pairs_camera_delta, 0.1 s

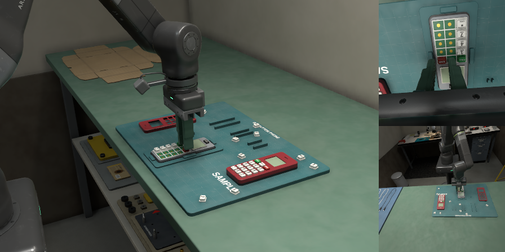R -8 33 1078, 6 91 40, -41 -34 84, 20. Base. Camera 507, -6 -91 -40

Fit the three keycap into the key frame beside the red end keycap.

position x=+13 y=-1 z=-6 rotation rx=+0.5 ry=+7.7 rz=+3.5 | base forward=+0 left=+0 turn_left=+0.0
